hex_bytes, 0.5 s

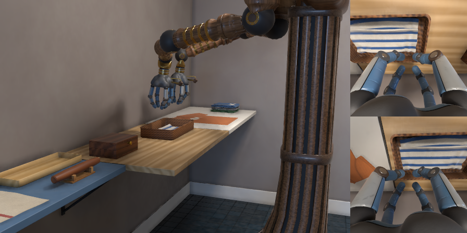R 12 311 2601, -10 99 4, -92 -7 -40, 37, tips 0 -28 179, 28 0 179, 0 28 179, -28 0 179. L -82 311 2369, -10 99 4, 39 8 -92, 37, tips 0 28 179, 28 0 179, 0 -28 179, -28 0 179. Base. Camera 494, 0 16 99, 100 -1 0

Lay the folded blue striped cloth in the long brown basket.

8068017F6800800800CFF8008008008008008008008008008008008008068037E87EF811800CFE800800800800800800800800800800800800800800800
